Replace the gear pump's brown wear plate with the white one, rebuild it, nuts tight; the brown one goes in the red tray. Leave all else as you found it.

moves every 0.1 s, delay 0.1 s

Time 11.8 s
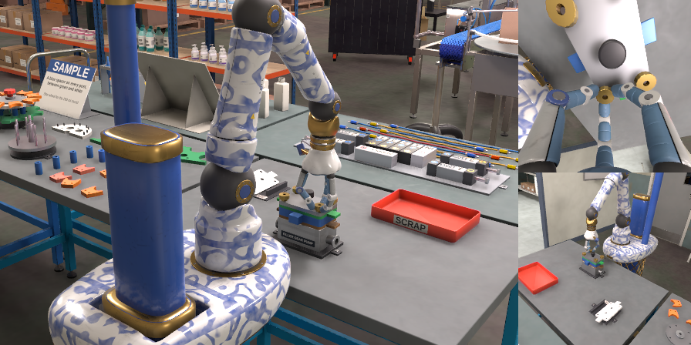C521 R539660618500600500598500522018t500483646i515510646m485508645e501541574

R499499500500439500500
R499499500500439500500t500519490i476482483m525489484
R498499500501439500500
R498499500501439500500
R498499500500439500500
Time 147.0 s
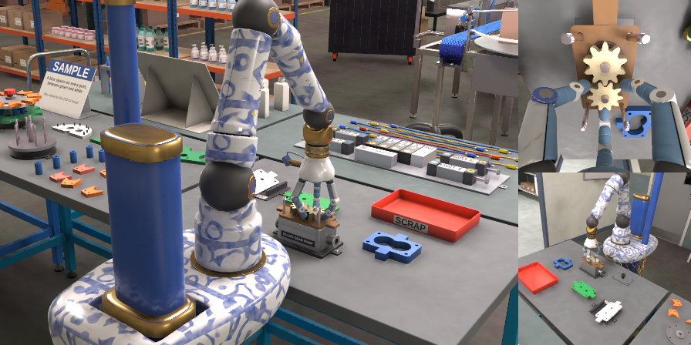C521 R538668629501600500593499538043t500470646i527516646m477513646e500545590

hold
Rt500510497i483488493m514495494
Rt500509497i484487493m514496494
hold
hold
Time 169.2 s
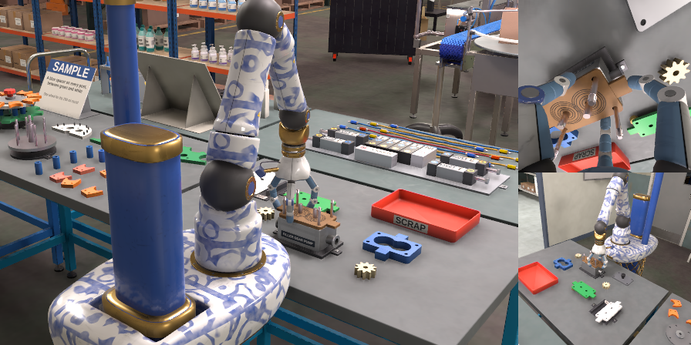C521 R524671640500600500513500599082t500447647i538522646m457526646e502547593

R500479500
R500475500
R500474500
R500475500
R501480500
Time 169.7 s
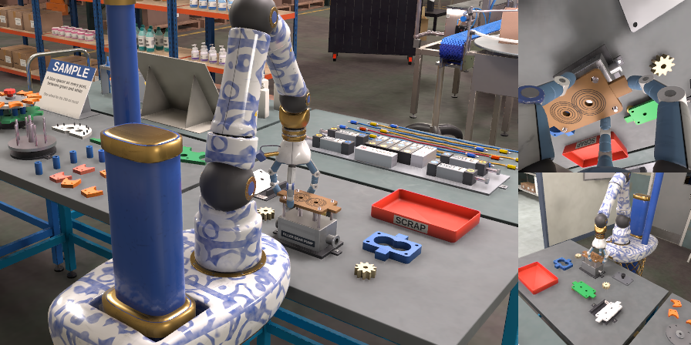C521 R524659640500600500513500599082t500447647i538522646m457526646e498543585

R504485502500499500500m521484495
R514489506500498500500
R525492510500496500500
R538494515500495500500
R546495519500494500500
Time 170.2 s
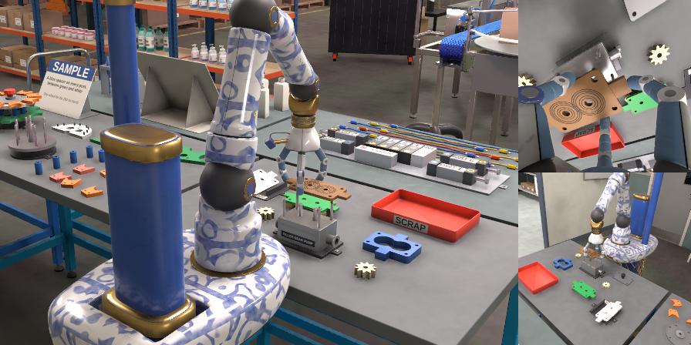C521 R534653644500600500508500600082t500447647i537522646m457526646e501544586

R551497520500493499500
R552498520500493499500
R553499521500493499500i482491496
R552500521500493499500
R552501521501492499500
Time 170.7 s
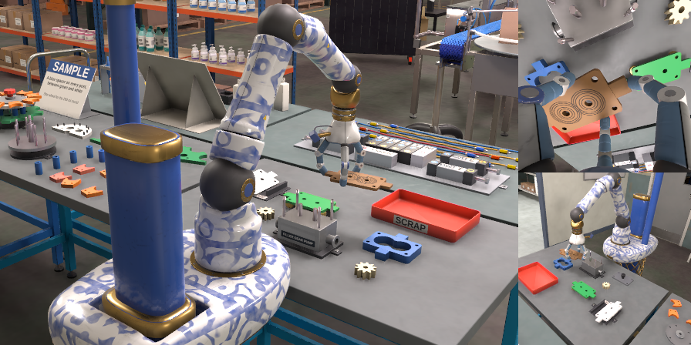C521 R561652654500600499495501600082t500447647i537522646m457526646e516553598

R552501521501492499500
R552504521501493499500
R551508521500493499500
R550514520500493499500
R548519519501493499500
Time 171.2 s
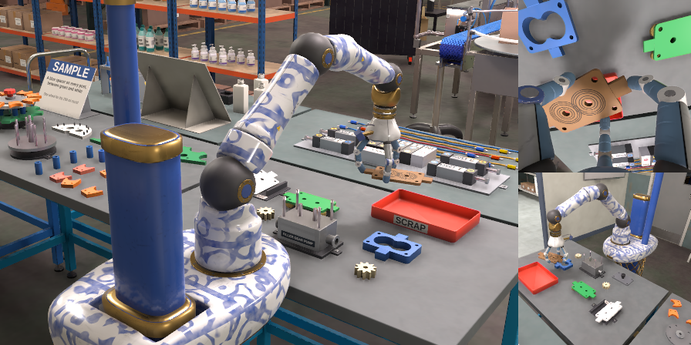C521 R588655665500600499482501598082t500447647i537522646m457526646e534572609

R541525517501494499500
R533528514501494499500
R522524510501495499500
R513518505
R507518503501498498500
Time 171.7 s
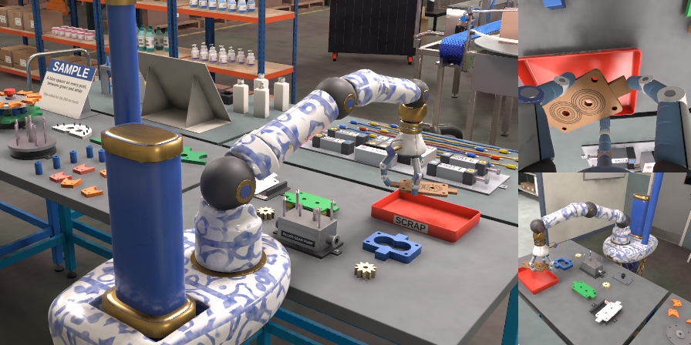C521 R603667670500600500472500596082t500447647i537522646m457526646e545595615

R506522503501497498500
R504522503501497499500
R503518502500498500500
R501510500
R500503500500499499500
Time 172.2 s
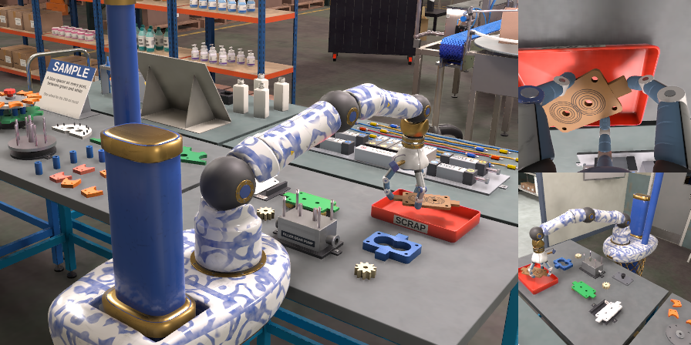C521 R605677671500600500469500595082t500447647i537522646m457526646e547602616

hold
hold
R500500500
R500501499500500501500
R500501497500499501500
R500502496500498501500
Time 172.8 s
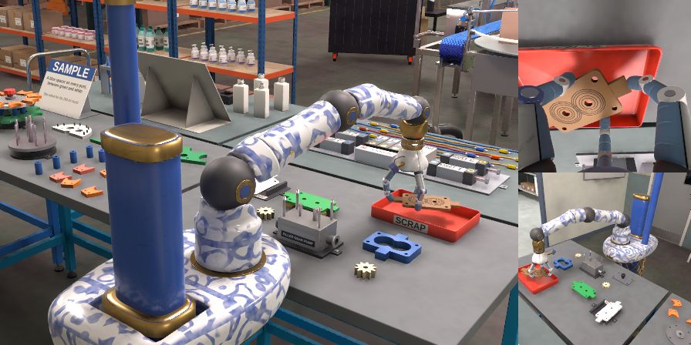C521 R605677671501600500468500595082t500447647i537522646m457526646e547601616

R500502496500498500500
R500503497
R500504498500499500500
R500505499i483491496m521484495
R500505500
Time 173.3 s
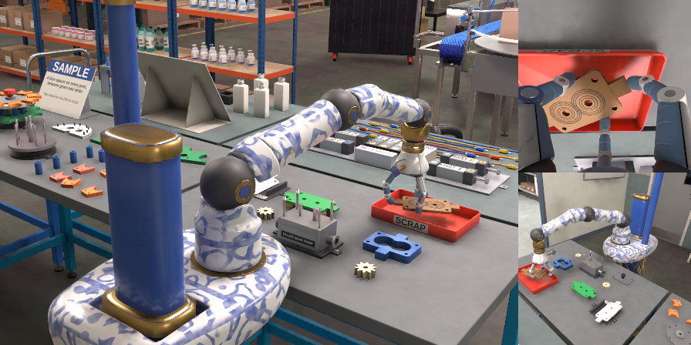C521 R605679670500600501465499594082t500447647i537522646m457526646e547600615

R500505500
R500505500
R500506500
R500506500
R500505500
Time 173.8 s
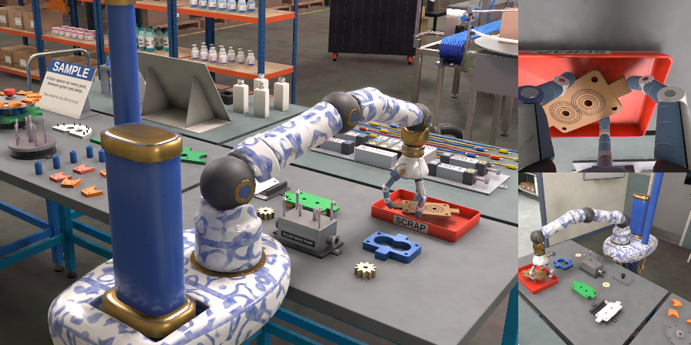C521 R605682670500600501465499594082t500446647i537522646m457525646e547602615

R500505500
R500505500
R500505499
R500505499
R500505500
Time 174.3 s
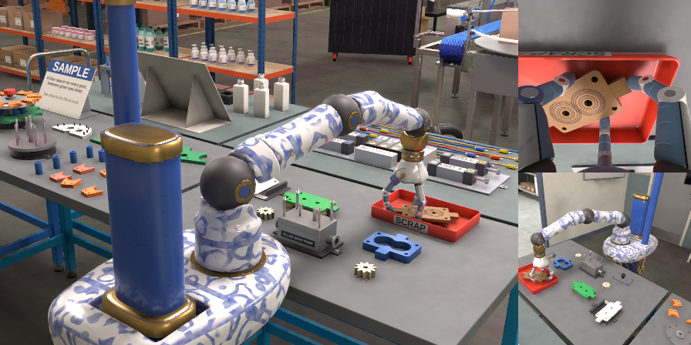C521 R605685670500600500465500594082t500446647i537522646m457525646e548603616

R500506500
R500505500
R500505500
R500505500
R500499500
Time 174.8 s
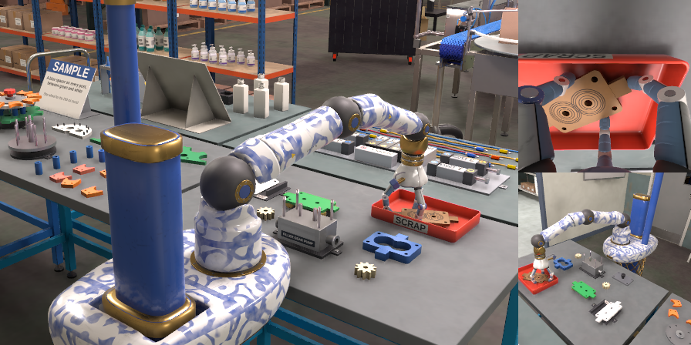C521 R605687670500600501465499594082t500446647i537522646m457525646e548605616

hold
R500500500
hold
hold
hold
